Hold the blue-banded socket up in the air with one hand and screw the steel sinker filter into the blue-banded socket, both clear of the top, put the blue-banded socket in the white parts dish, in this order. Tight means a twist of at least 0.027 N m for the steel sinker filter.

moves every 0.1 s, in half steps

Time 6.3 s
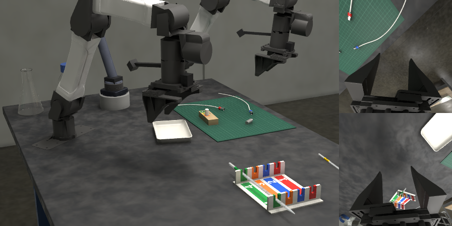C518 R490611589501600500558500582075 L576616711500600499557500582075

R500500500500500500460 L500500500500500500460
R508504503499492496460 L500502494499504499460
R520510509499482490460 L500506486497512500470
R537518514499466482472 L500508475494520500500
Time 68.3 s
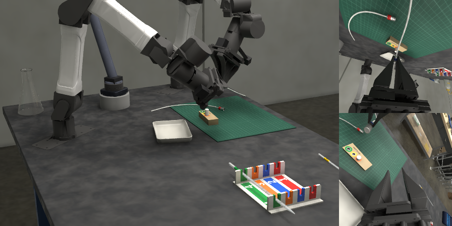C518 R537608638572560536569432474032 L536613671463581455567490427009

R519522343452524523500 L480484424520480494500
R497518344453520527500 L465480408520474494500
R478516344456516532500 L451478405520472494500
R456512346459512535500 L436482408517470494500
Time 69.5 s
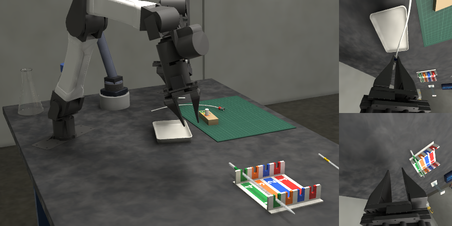C518 R511609572526594479596473494032 L494608629494590456596493472009

L456558482507488499500
R497502500 L482560490510494499500
L494548497508498500500
L500528497506498500500
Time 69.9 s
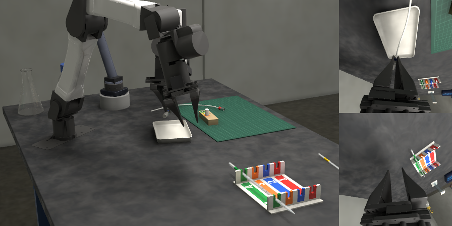C518 R510609572525594479596473494032 L490617628495592460597494475009

hold
hold
R497502500
hold
hold
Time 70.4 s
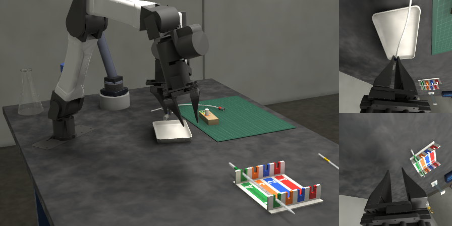C518 R510609572525594479596473494032 L490618627496592461597494475009

L506512503503498500500
L511526503506498500500
L516544501510498499500
L514554500513500499500
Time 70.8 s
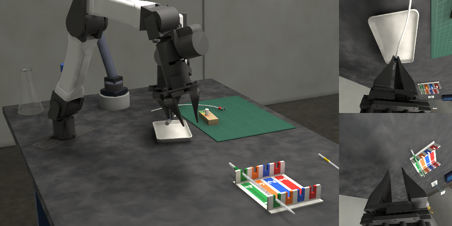C518 R510609572525594479596473494032 L492623627496593464597495476009

L510560501514500497500
L507550504513500499500
L506534506510500499500
L501524507507502499519
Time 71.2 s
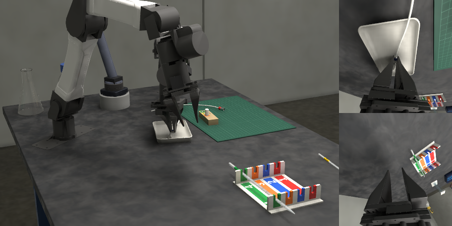C518 R510609572525594479596473494032 L493630626497595468597495476013

L501520510
hold
hold
L500492494497500500500
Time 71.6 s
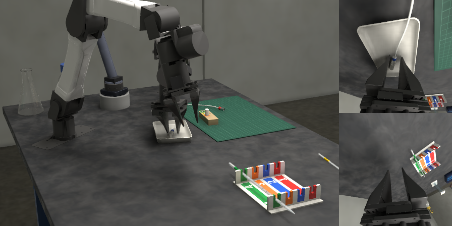C518 R510609572525594479596473494032 L493633628497596472597495475028

hold
hold
hold
hold
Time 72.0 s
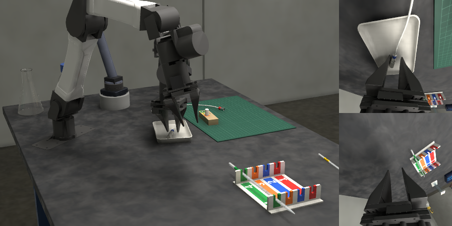C518 R510609572525594479596473494032 L493632627497596471597495475028

L503486500497500500500
L501468499493500499500
L500438497487500499500
L500418494483500500500
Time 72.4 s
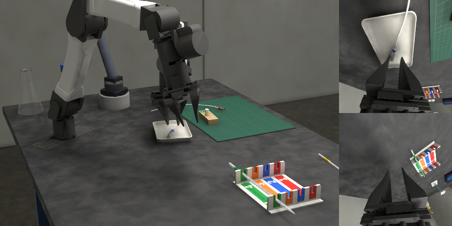C518 R510609572525594479596473494032 L493624627497594466597494475028

L499414499483500500500
L499416504486500500500
L499424504486500500500
L496446504492502500500
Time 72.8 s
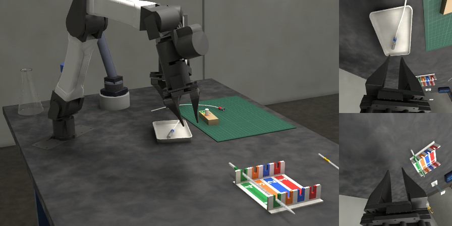C518 R510609572525594479596473494032 L493611627497590457597492476028

L497468506
L499486510501500499500
L503510528513500499500
hold
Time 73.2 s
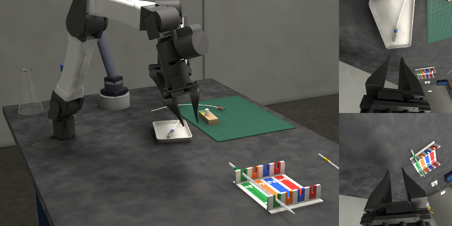C518 R510609572525594479596473494032 L492607624496587451597491476028

hold
hold
hold
hold
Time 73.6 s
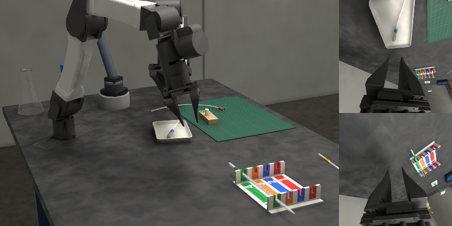C518 R510609572525594479596473494032 L492607624496587451597491476028

hold
hold
hold
hold
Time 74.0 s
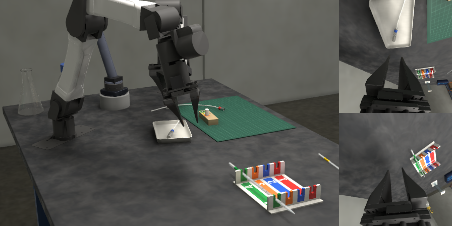C518 R510609572525594479596473494032 L492607624496587451597491476028

hold
hold
hold
hold
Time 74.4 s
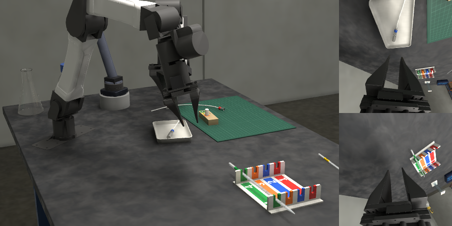C518 R510609572525594479596473494032 L492607624496587451597491476028

done
